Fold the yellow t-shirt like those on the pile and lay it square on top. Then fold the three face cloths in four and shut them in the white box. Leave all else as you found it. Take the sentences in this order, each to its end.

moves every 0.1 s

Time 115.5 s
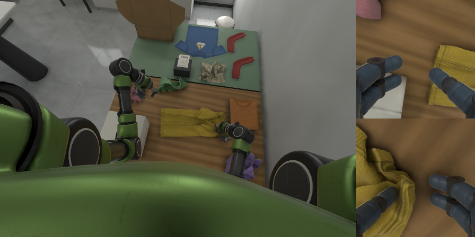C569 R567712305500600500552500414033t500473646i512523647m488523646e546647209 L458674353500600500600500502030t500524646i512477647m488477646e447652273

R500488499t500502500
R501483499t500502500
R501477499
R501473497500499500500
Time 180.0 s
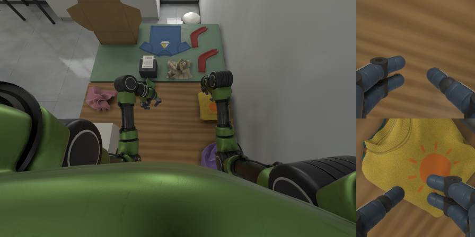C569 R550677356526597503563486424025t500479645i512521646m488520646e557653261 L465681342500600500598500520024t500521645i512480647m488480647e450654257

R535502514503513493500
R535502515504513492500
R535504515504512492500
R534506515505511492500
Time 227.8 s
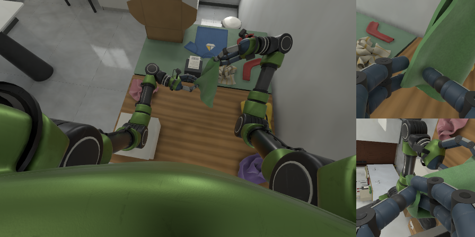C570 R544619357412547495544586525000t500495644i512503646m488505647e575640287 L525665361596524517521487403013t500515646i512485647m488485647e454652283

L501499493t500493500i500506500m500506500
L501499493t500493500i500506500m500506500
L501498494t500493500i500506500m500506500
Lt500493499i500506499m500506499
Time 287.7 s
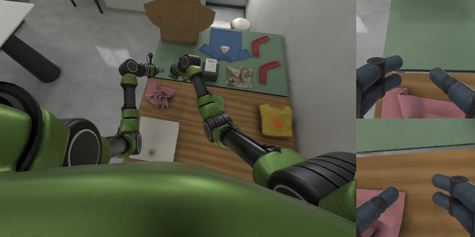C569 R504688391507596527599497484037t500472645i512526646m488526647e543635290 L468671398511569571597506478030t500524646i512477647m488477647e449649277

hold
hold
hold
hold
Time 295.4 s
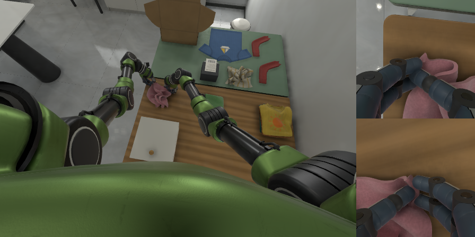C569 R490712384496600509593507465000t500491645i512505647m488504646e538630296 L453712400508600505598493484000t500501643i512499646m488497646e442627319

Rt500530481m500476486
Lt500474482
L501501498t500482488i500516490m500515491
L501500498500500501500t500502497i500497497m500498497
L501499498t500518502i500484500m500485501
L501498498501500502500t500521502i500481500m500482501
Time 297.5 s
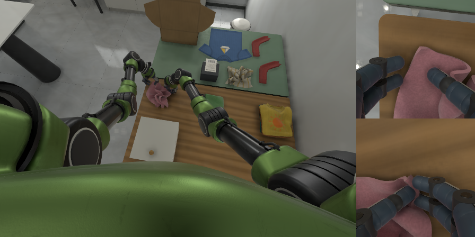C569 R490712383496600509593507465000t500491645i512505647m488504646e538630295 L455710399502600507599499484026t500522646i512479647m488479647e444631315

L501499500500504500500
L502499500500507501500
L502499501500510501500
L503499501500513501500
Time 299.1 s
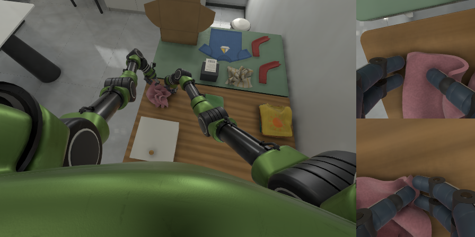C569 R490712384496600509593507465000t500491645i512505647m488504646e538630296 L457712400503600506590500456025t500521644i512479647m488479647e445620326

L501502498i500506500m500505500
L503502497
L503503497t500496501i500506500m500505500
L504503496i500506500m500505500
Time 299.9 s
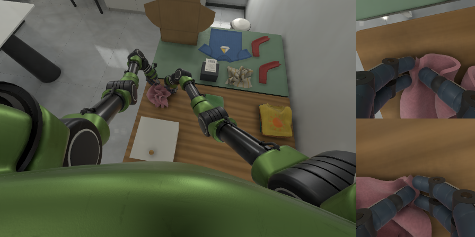C569 R490712384496600509593507465000t500491645i512505647m488504646e538630296 L459712399503600506590500456004t500511645i512492647m488490647e446622324

L503503497t500501500i500507499m500505500
L503503497i500506500m500506500
Li500506499m500506499
Lm500506500
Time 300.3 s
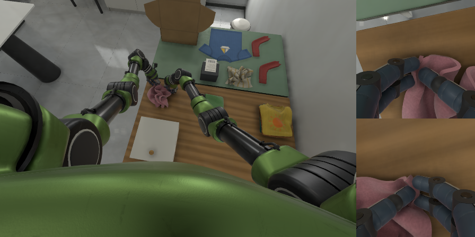C569 R490712384496600509593507465000t500491645i512505647m488504646e538630296 L460712399503600507590500456000t500512645i512496647m488494647e447623323

Li500504499m500506499
Lt500496499i500506498m500505498
Lt500484492i500515492m500514492
Lt500474485i500523486m500522487
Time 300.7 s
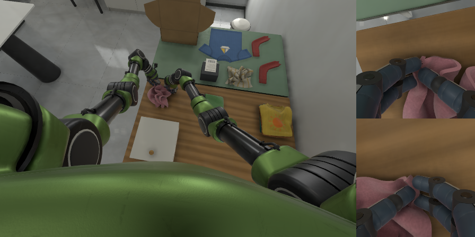C569 R490712384496600509593507465000t500491645i512505647m488504646e538630295 L460712399503600507590500456000t500511644i512498647m488497646e447623323

Lt500472482i500525484m500524485
Lt500473483m500523486
Lt500473484i500523486
Lm500522487
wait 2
R502499498 L500499497
R503496498501500500500 L500496497501499500500
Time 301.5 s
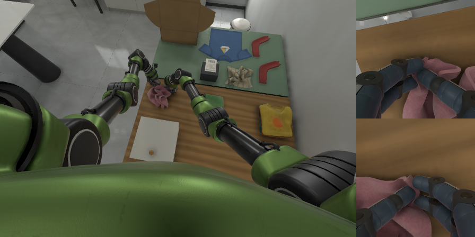C569 R490712383496600509593507465000t500491645i512505647m488504646e538630295 L460712399503600507590500456000t500510643i512500646m488497646e447624323

R504490498502499500500 L500491497502498499500
R505484497503499500500 L501485496504497499500
R507477497505498500500 L501478496506496498500
R509473496506497500500 L501473494507496498500
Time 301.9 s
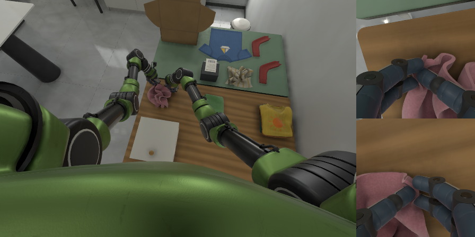C569 R488709382496599513594509466000t500491645i512505647m488504646e535636289 L456709397504599512591501459000t500510643i512501646m488497646e442633314

R510470496506497499500 L501470494507496497500
R511470497506497499500 L501470494508495497500
R512470497507497499500 L502470494508495497500
R513471498507497499500 L502470493508495497500
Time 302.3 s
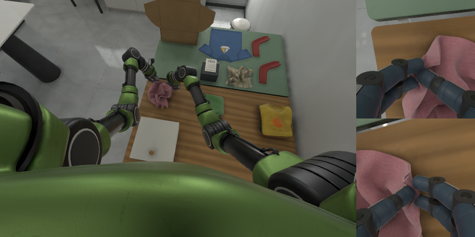C569 R496696382496598521595510471000t500491645i512505647m488504646e543639284 L460696397507597521594501465000t500509643i512501646m488497646e446638305

R514470498507498499500 L502470492507496497500
R515472499506498499500 L502471491507496497500
R514475499506498499500 L502475492506497497500
R512480500505498499500 L502479493505497498500
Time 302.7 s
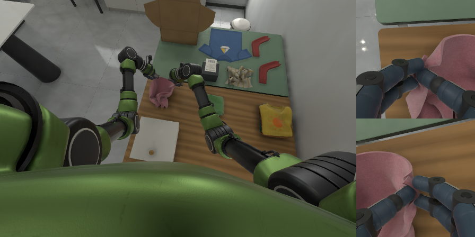C569 R501687383496596529596511475000t500491645i512505647m488504646e545641280 L461687394509595530595500469000t500509643i512501646m488497646e446642298

R508486499 L502485495504498498500
R506491499502499499500 L502490496
R503495499 L501495497
hold
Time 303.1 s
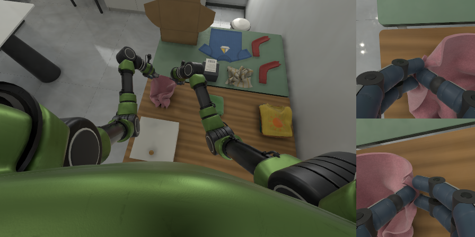C569 R502684383497595531596511476000t500491645i512505647m488504646e546642279 L461684393510594532596500470000t500509643i512501645m488497646e446643295

hold
hold
hold
R501499499
hold
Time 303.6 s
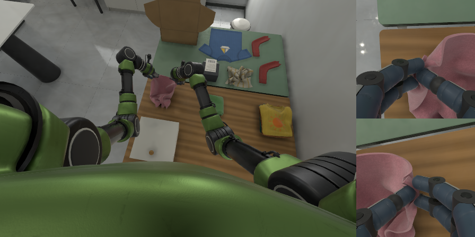C569 R502684383497595531596511476000t500491645i512505647m488504646e546642279 L461684393510594532596500470000t500509643i512501645m488497646e446643295

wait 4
R502497499501500500500 L501497498501499500500
R503495498502499500500 L502495498502499499500
R507490497504499500500 L503490496503499499500
R510486497506498499500 L504485494505500498500
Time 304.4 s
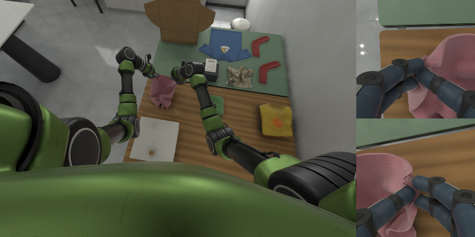C569 R503682382497595533597511477000t500491645i512505647m488504646e547643278 L462682393510593534596500471000t500509643i512501645m488497646e447644293

R514479497508497498500 L506479492507499498500
R516475496509496498500 L507475491508499497500
R517472495511495498500 L508472491509499497500
R517472495511495498500 L508472490509499497500
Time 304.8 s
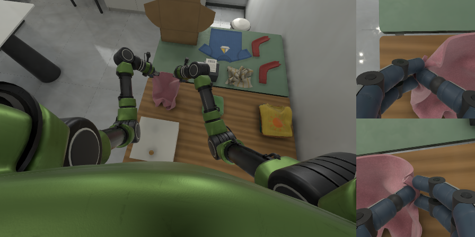C569 R508674382497591542598511482000t500491645i512505647m488504646e549645273 L464674391513590542596499472000t500509643i512501645m488497646e447646288

R517471495511496498500 L508471491509499497500
R517470495511496498500 L508471492509499496500
R516470495511497498500 L509470493509499496500
R516470495511497498500 L509470494510499496500
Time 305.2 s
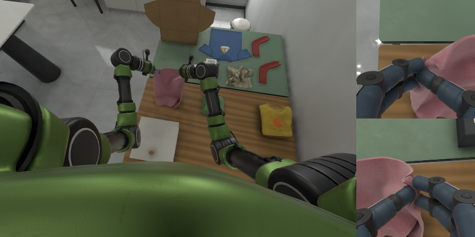C569 R514664381497584554599511489000t500491645i512505647m488503646e552647269 L466664388516584552596498473000t500509643i512501645m488497646e447648283

R516470494511498499500 L509469495510500497500
R515469494510499500500 L509469495510500497500
R515469494510500500500 L509469495510500497500
R515468494510500500500 L509469495510500497500
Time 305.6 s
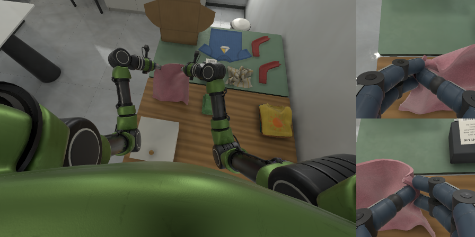C569 R519653379496576564599511492000t500492645i512505647m488503646e554648265 L469653387519576562596498474000t500509643i512501645m488497646e448649280

R514469494510500500500 L509469495510500497500
R514469494510500501500 L509469495509500497500
R512472496509500501500 L508472496508500497500
R510477496508500500500 L506477497507500498500
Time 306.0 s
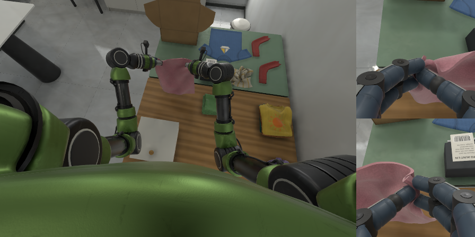C569 R524642378496568573599513494000t500492645i512505647m488503646e555649262 L473642386521568570596497473000t500509643i512501645m488497646e448649278

R506484497505500500500 L504483498505500499500
R504489498503500500500 L502489498504500499500
L501494498
R502497499501500500500
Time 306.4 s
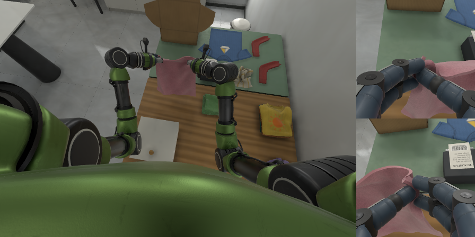C569 R526638378496565576599513494000t500492645i512505647m488503646e556649261 L473638386522564573596497473000t500509643i512501645m488497646e448650277

hold
hold
R500499499
hold
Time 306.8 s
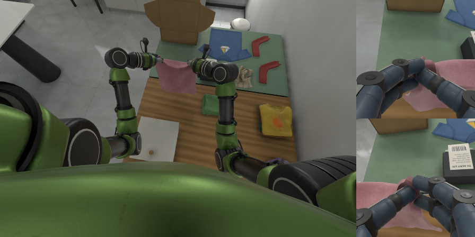C569 R526638378496564576599513494000t500492645i512505647m488503646e556649261 L473638386522564573596497473000t500509643i512501645m488497646e448650277

hold
hold
hold
hold
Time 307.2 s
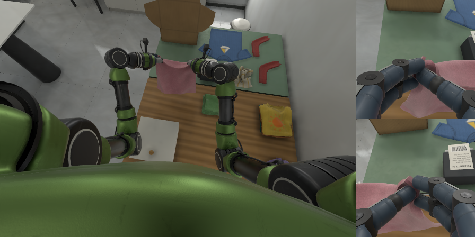C569 R526637378496564576599513494000t500492645i512505647m488503646e556649261 L473638386522564573596497473000t500509643i512501645m488497646e448650277

hold
hold
hold
hold
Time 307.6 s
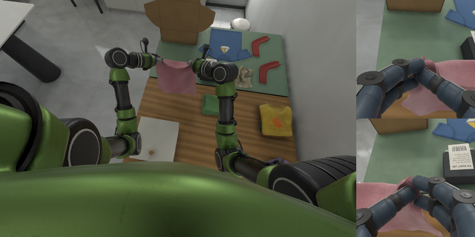C569 R526637378496564576599513494000t500492645i512505647m488503646e556649261 L473638386522564573596497473000t500509643i512501645m488497646e448650277

hold
hold
hold
hold
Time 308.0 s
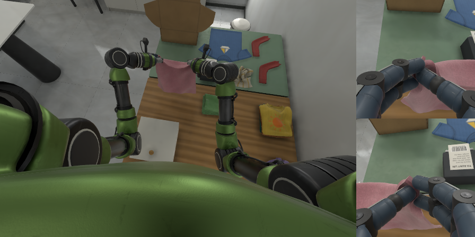C569 R526637378496564576599513494000t500492645i512505647m488503646e556649261 L473638386522564573596497473000t500509643i512501645m488497646e448650277

hold
hold
hold
hold
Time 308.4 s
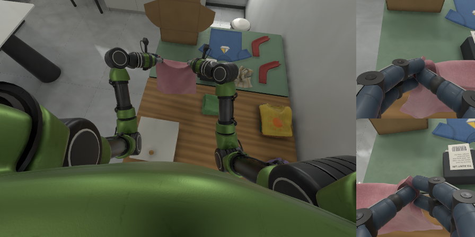C569 R526637378496564576599513494000t500492645i512505647m488503646e556649261 L473638386522564573596497473000t500509643i512501645m488497646e448650277

hold
hold
hold
hold
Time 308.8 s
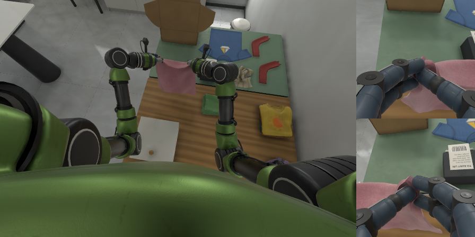C569 R526637378496564576599513494000t500492645i512505647m488503646e556649261 L473638386522564573596497473000t500509643i512501645m488497646e448650277

hold
hold
hold
hold
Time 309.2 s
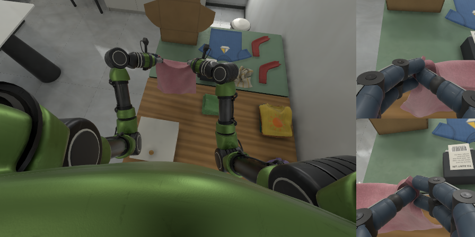C569 R526637378496564576599513494000t500492645i512505647m488503646e556649261 L473638386522564573596497473000t500509643i512501645m488497646e448650277

hold
hold
hold
hold
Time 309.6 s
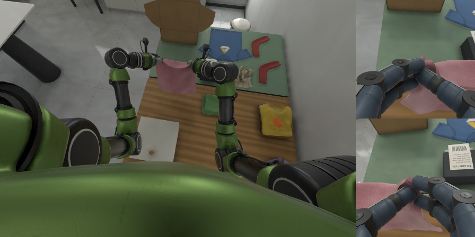C569 R526637378496564576599513494000t500492645i512505647m488503646e556649261 L473638386522564573596497473000t500509643i512501645m488497646e448650277

hold
hold
hold
hold
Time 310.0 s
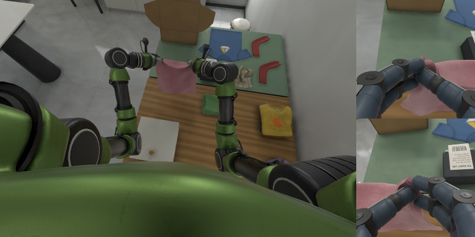C569 R526637378496564576599513494000t500492645i512505647m488503646e556649261 L473638386522564573596497473000t500509643i512501645m488497646e448650277

hold
hold
hold
hold
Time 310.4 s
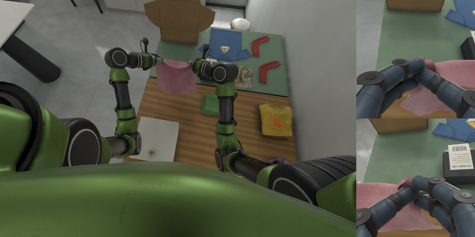C569 R526637378496564576599513494000t500492645i512505647m488503646e556649261 L473638386522564573596497473000t500509643i512501645m488497646e448650277

hold
hold
hold
hold
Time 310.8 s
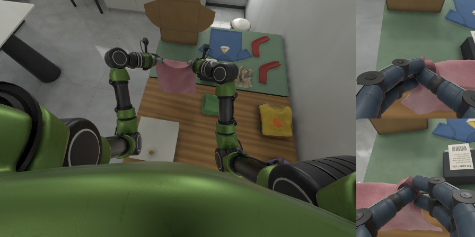C569 R526637378496564576599513494000t500492645i512505647m488503646e556649261 L473638386522564573596497473000t500509643i512501645m488497646e448650277

hold
hold
hold
hold
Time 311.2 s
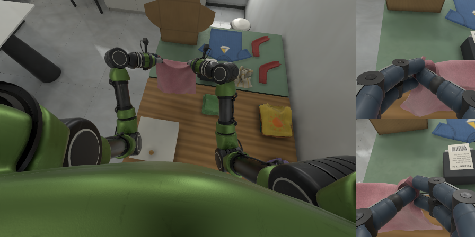C569 R526637378496564576599513494000t500492645i512505647m488503646e556649261 L473638386522564573596497473000t500509643i512501645m488497646e448650277

hold
hold
hold
hold
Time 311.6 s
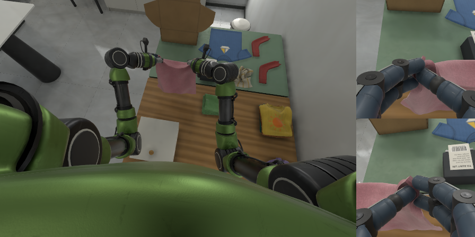C569 R526637378496564576599513494000t500492645i512505647m488503646e556649261 L473638386522564573596497473000t500509643i512501645m488497646e448650277

hold
hold
hold
hold
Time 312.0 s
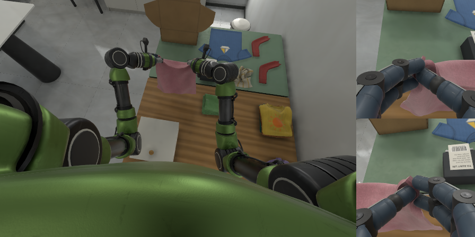C569 R526637378496564576599513494000t500492645i512505647m488503646e556649261 L473638386522564573596497473000t500509643i512501645m488497646e448650277

L500499500
R501500500 L500499501499500500500
R503501502499500500500 L500500503498500501500
R504501505498500500500 L499501505498500501500
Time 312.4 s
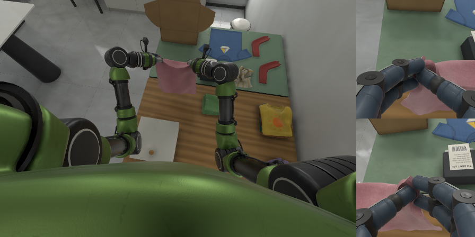C569 R526638378496565576599513494000t500492645i512505647m488503646e556649262 L473638386522565573596497473000t500509643i512501645m488497646e448649278

R505502507496500500500 L498502508497500501500
R506502509496500500500 L497502510496500501500
R507502510495500500500 L497502511496500501500
R507502510496500500500 L497502511496500501500
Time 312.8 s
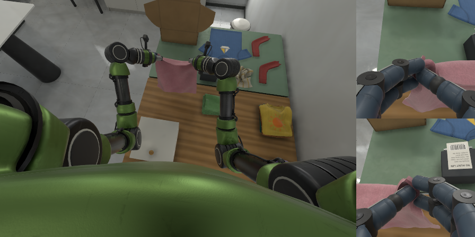C569 R528639381496568573599513494000t500492645i512505647m488503646e556648266 L473639390521568570596497473000t500509643i512502645m488497646e448648283

R506502508496500499500 L498502509496500501500
R505502506497500499500 L498501508497500501500
R504501504 L499501505498500501500
R503500502498500500500 L499500503499500501500
